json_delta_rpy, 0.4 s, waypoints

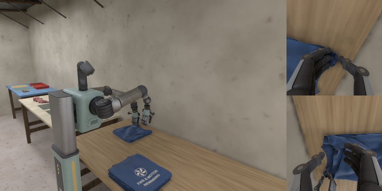R 660 -68 117, 3 0 -100, -100 -2 -3, 50, tips 0 -34 145, 23 34 146, 0 33 147, -23 33 146. L 728 152 26, 18 -1 -98, 95 25 18, 18, tips 0 19 145, 23 -17 147, 0 -16 147, -23 -17 147. Base. Camera -540 -1180 804, 69 68 -24, 70 -71 1

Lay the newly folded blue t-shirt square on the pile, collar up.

{"right": {"position": {"x": 0.1, "y": 0.0, "z": -0.1}, "grip": 0.40, "thumb": {"thumb_x": 0.0, "thumb_y": -0.3, "thumb_z": 0.0}, "index": {"index_x": 0.0, "index_y": 0.1, "index_z": -0.1}, "middle": {"middle_x": 0.0, "middle_y": 0.1, "middle_z": 0.0}, "ring": {"ring_x": 0.0, "ring_y": 0.2, "ring_z": 0.0}}, "left": {"position": {"x": -2.1, "y": -1.0, "z": -0.5}, "grip": 0.04, "thumb": {"thumb_x": 0.0, "thumb_y": -6.1, "thumb_z": 0.0}, "index": {"index_x": 0.0, "index_y": 7.7, "index_z": 0.1}, "middle": {"middle_x": 0.0, "middle_y": 7.8, "middle_z": 0.0}, "ring": {"ring_x": 0.0, "ring_y": 7.8, "ring_z": 0.1}}, "base": {"forward": 0.0, "left": -0.1, "turn_left": 0.0}}
